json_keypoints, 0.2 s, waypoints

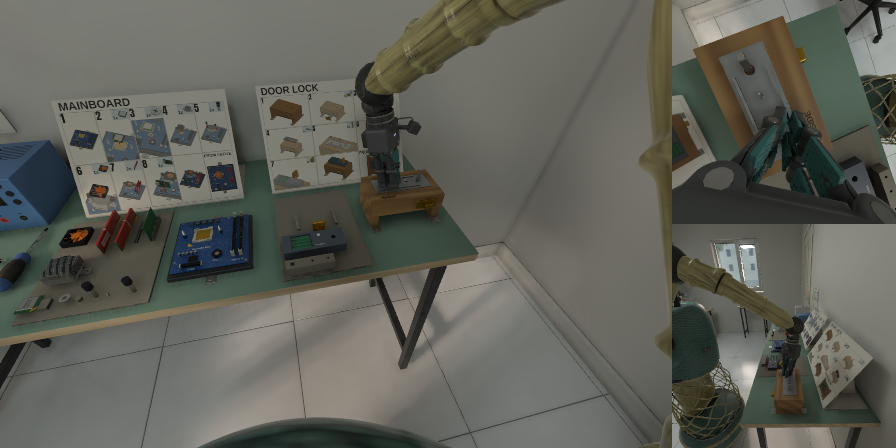R 783 -19 910, -8 -24 -97, -96 29 1, 7. Camera 132 13 1342, 73 12 -68, 16 -99 0
{"arm": {"points": [793.0, 9.9, 1025.9, 796.2, -23.2, 909.9, 770.3, -15.3, 910.0]}}

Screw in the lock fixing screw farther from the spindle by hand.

{"arm": {"points": [793.1, 10.2, 1025.6, 801.2, -24.9, 909.6, 765.7, -14.0, 909.8]}}
